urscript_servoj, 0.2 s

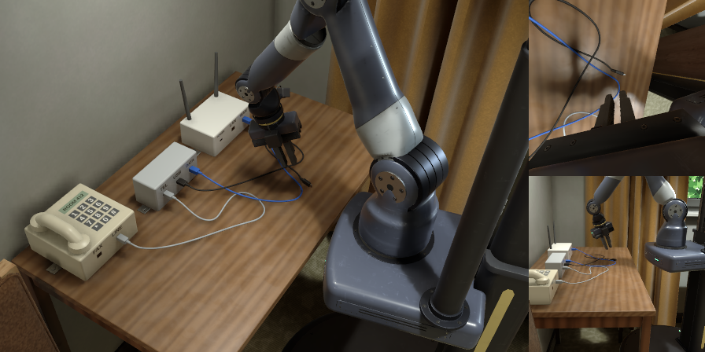R joints 24 41 103 -14 55 -115, 335 -173 873, -36 -6 -93, -91 -18 36, 13. Torso joints 523. Camera 64 867 1842, 22 -69 -69, -95 -32 2
servoj([0.4255, 0.7172, 1.8005, -0.2470, 0.9527, -2.0158])
rq_move(225)
set_torso([0.523])

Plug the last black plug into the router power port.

servoj([0.4139, 0.7517, 1.8761, -0.4373, 0.8394, -2.1100])
